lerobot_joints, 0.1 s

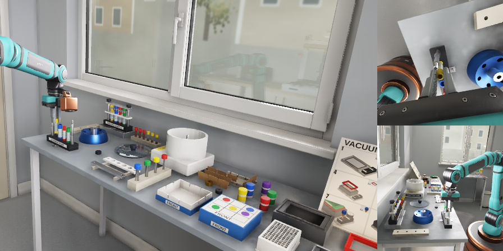R joints -20 5 101 0 73 122, 663 220 112, 0 0 -100, 98 -20 0, 15. Camera -383 -913 533, 89 38 -26, 41 -90 10
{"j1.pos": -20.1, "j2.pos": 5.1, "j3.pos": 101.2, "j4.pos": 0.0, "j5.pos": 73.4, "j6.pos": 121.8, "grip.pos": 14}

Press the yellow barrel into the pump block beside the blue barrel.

{"j1.pos": -20.1, "j2.pos": 5.3, "j3.pos": 101.9, "j4.pos": 0.0, "j5.pos": 72.5, "j6.pos": 121.8, "grip.pos": 0}
